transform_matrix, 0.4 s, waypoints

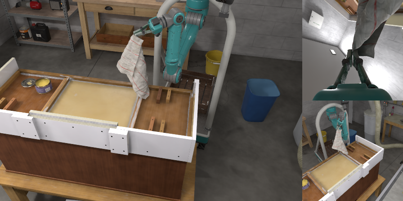R 867 -221 1382, 61 -74 -27, 57 65 -49, 2. Camera 2028 220 2016, -72 -22 -66, -31 95 2
matrix: -0.542 0.573 0.615 0.867 -0.148 0.655 -0.741 -0.221 -0.827 -0.493 -0.270 1.382; gripper: 0.002

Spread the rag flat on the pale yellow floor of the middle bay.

matrix: -0.676 0.415 0.609 0.842 -0.264 0.636 -0.725 -0.271 -0.688 -0.651 -0.320 1.348; gripper: 0.000
